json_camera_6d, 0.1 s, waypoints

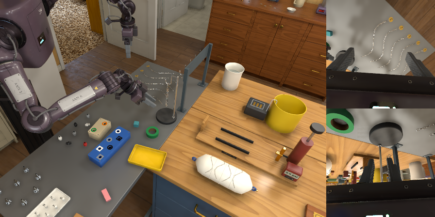R -49 -28 1095, 68 48 55, -9 -69 72, 26. L -169 -296 1144, -5 72 69, -4 -69 72, 110. Camera 858, 4 -72 -69
{"right": {"position": [-0.049, -0.028, 1.095], "rotation": [-0.727, 0.540, 0.423, -0.092, -0.688, 0.720], "gripper": 0.026}, "left": {"position": [-0.169, -0.296, 1.144], "rotation": [-0.998, -0.006, -0.059, -0.039, -0.691, 0.721], "gripper": 0.110}}

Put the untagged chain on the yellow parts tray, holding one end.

{"right": {"position": [-0.040, -0.027, 1.110], "rotation": [-0.734, 0.525, 0.430, -0.074, -0.692, 0.718], "gripper": 0.026}, "left": {"position": [-0.169, -0.296, 1.144], "rotation": [-0.998, -0.005, -0.059, -0.039, -0.691, 0.722], "gripper": 0.110}}
